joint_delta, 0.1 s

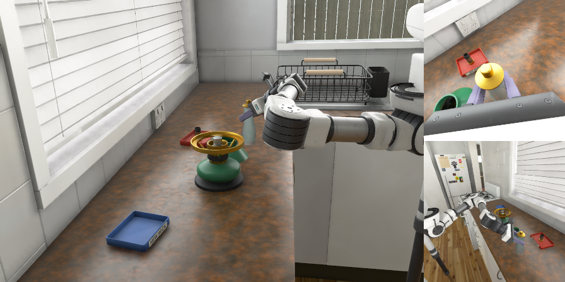R joints -32 99 83 131 131 69 105, 682 -306 96, 67 -47 -57, -57 -82 0, 36. Torso joints 581. Base. Camera 573 1006 513, 16 -92 -36, -99 -16 -4

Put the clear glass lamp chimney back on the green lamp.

R497512481497477504505498 B500500500
